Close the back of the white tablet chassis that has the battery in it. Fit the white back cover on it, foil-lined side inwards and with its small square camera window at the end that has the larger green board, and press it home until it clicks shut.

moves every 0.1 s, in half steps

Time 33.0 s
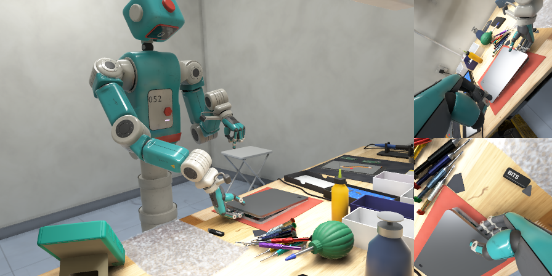C510 R517580440586536536471593476014t510519582i514544583m503543583r492545580l482545572e449531457 L519550486501600496437504577000t514471553i511469582m504471549r493474544l485475539e494545543

R484500493r499499500 L534528448476516491500
R480500493r500498500 L539532442471518489500
R480496491m500505500 L539532442471518489500
R480488491 L539534442473518489500
R479478489m500503500 L537540442476516491500
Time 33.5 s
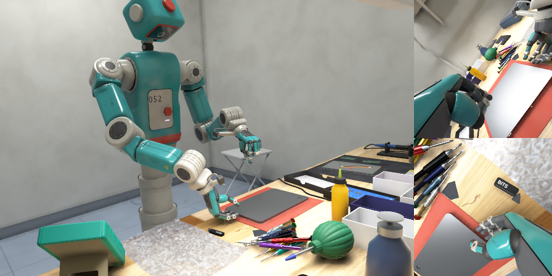C510 R513579438586536536471593476016t510519582i514543583m502547583r492544580l482545572e444532456 L529559470507596473451527583000t514471553i511469582m504471549r493474544l485475539e498544542

R477464487m500497500 L536556448484510493500
R471452485m500495499 L532568454492504496500
R463444482 L522562465
R461442478 L515546477
R465450482 L506524490
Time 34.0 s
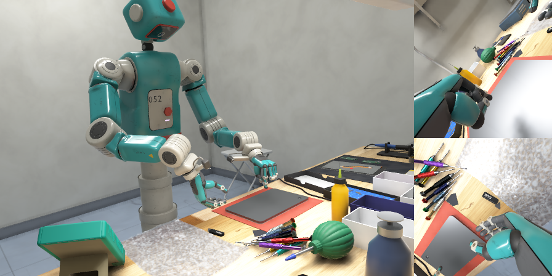C510 R505567433586536536471593476014t510519582i514543583m502543582r492544580l482545572e434531451 L537574458508593465455535582000t514471553i511469582m504471549r493474544l485475539e503543534

R475464487
R486482495
L500498502
R498498502
hold
